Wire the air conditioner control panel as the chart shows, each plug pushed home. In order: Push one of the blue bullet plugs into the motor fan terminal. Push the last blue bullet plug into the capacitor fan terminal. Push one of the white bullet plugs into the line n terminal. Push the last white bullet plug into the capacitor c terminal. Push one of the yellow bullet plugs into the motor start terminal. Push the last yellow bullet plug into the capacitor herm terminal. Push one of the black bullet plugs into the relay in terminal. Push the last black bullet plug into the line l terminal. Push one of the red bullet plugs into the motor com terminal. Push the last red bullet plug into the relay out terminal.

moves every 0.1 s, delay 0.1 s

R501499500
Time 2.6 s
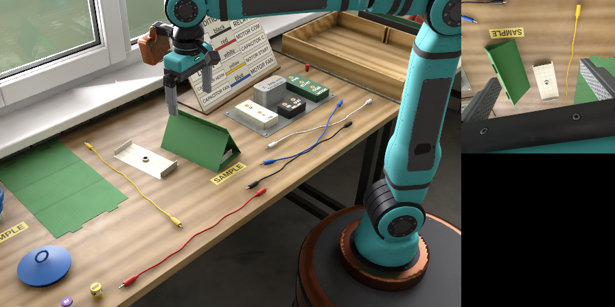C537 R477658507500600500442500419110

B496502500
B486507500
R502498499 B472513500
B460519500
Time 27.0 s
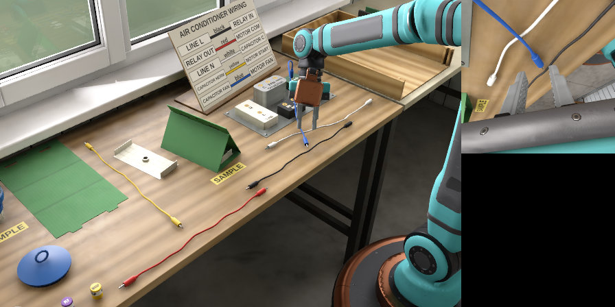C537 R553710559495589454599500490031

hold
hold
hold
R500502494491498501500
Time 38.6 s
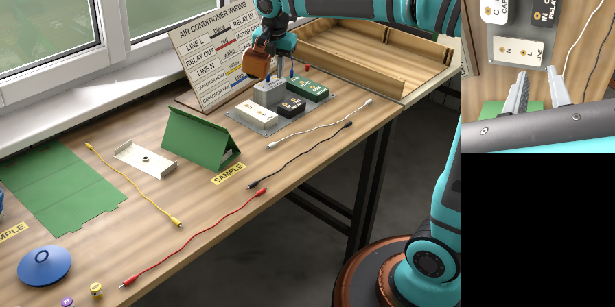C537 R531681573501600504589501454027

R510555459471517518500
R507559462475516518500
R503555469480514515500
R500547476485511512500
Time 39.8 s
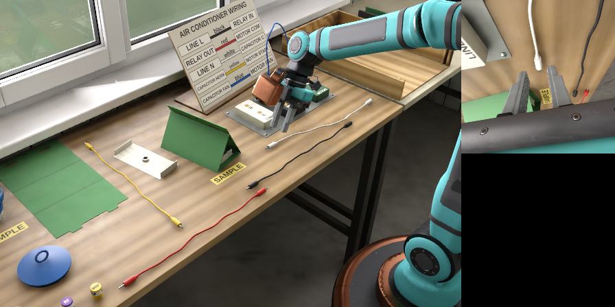C537 R533709555469589467574500432032

R492505492487511513500
R491508490485513517500
R491512490484514519500
R491514490484514520500
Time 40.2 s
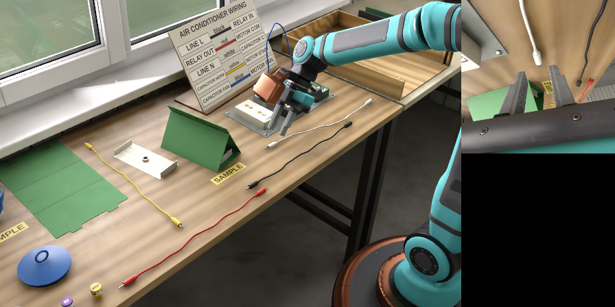C537 R530711553453579460566500424032

R494515492487513518500
R496516495490510514500
R498514497494507509500
R499512499
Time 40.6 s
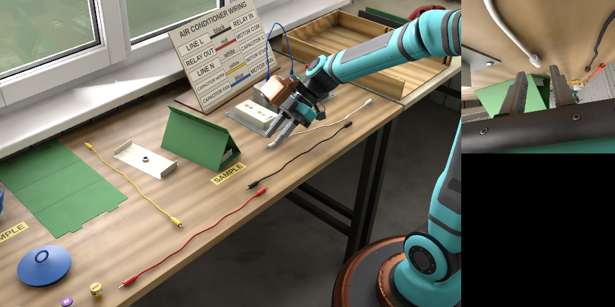C537 R528716550436564457556500417032

R500508499
R500504499500500500469
hold
hold
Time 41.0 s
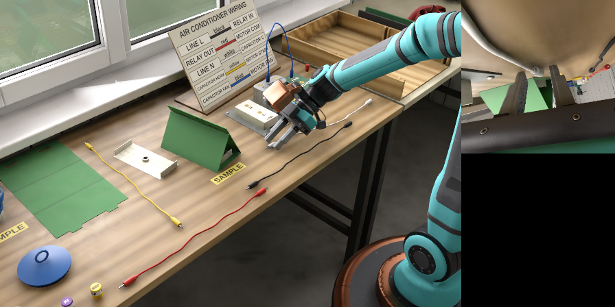C537 R528719550432560457553500415032

hold
hold
hold
R499490495
R496479490501501500500
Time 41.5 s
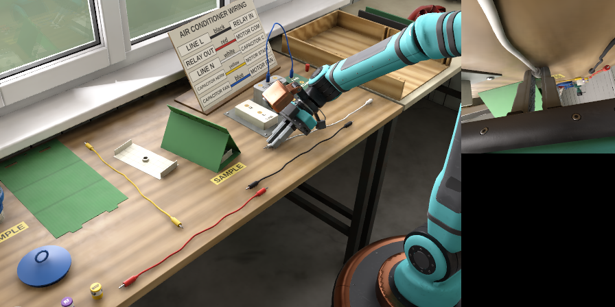C537 R528719550433560457554499416010

R491464481501502500500
R486453471500503501500
R480446459499504502500
R476444449498505504500
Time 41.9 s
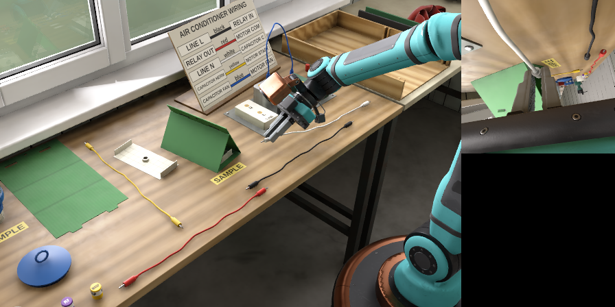C537 R524706542432560459551500414010

R474445441498507504500
R474449437499508503500
R479456442501509497500
R485463454505510490500
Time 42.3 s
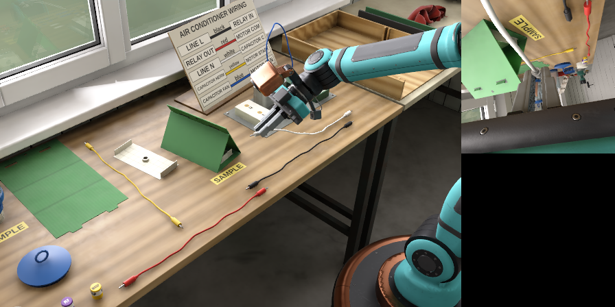C537 R517692526428559463545500411010

R492474484509508480500
R498484516513506472500
R499491546514504467500
R499495564515502465500
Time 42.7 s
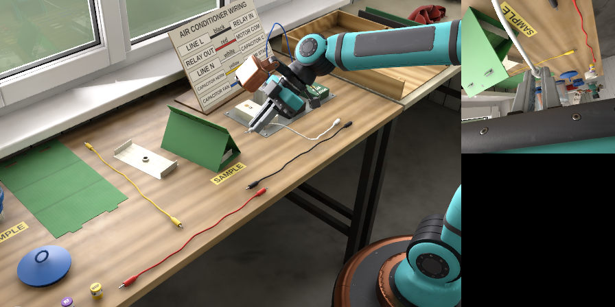C537 R514685522440576475538500408010

R497497574515500464500
R495500578515498465500
R493504579515498465500
R491507578515497465500
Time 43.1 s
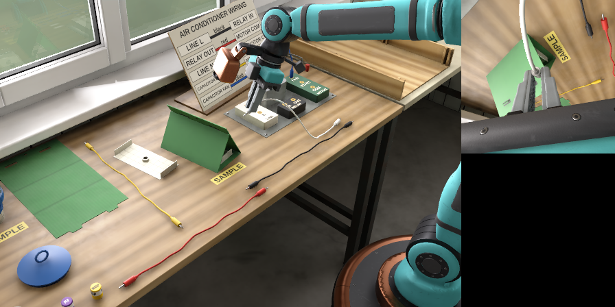C537 R512684544473596489538500408010

R489512577516497464500
R488516575516497464500
R487521572516498464500
R487525568516498465500
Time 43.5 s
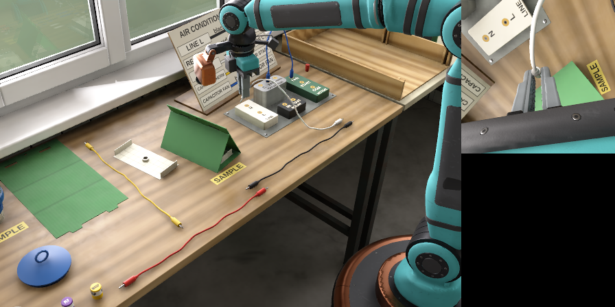C537 R508689571516599507541500409010

R488528561515499467500
R490529552514499471500
R493528539511499476500
R495525527508500482500
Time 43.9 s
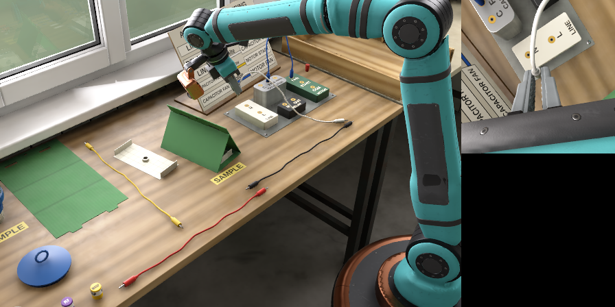C537 R505696587543588520542500409010

R498517515505500488500
hold
R501503502
hold
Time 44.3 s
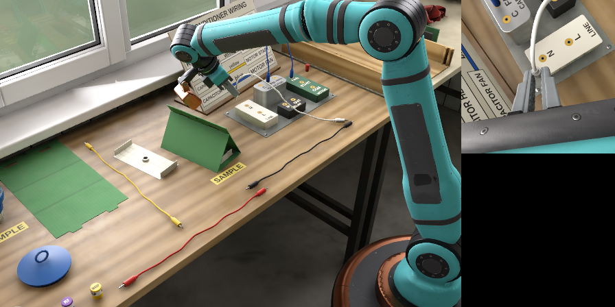C537 R504702592555580525542500409010

hold
hold
R509501502
R517504503
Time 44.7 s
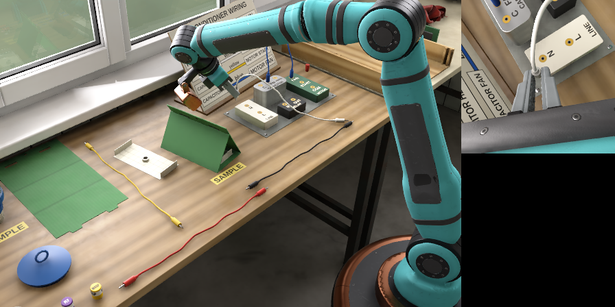C537 R504702592555580525542500409010

R523506504
R522507503
R517507502
R510505501
